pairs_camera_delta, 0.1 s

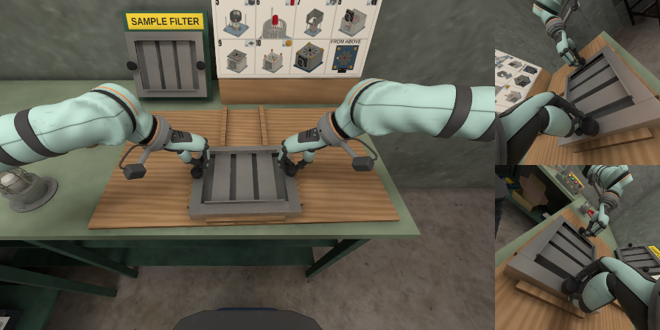R 102 6 460, 0 61 79, -96 -21 16, 4, tips 10 30 103, 17 55 105, 3 40 102. L -110 4 459, 2 60 80, -89 37 -26, 0, tips 13 -49 99, 20 -44 105, 4 -36 102. Base. Head 0 40. Camera 424, 0 -61 -79

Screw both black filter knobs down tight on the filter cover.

R: position x=-1 y=-1 z=-6 rotation rx=+0.0 ry=+0.0 rz=-0.1 grip=+3 thumb thumb_x=+0 thumb_y=-2 thumb_z=+0 index index_x=+1 index_y=+2 index_z=+0 middle middle_x=+0 middle_y=+3 middle_z=+1 | L: position x=-2 y=+0 z=-5 rotation rx=-0.1 ry=-0.2 rz=+0.2 grip=+4 thumb thumb_x=-2 thumb_y=+22 thumb_z=+4 index index_x=-1 index_y=-8 index_z=+1 middle middle_x=-1 middle_y=-17 middle_z=+3 | base forward=+0 left=+0 turn_left=+0.0
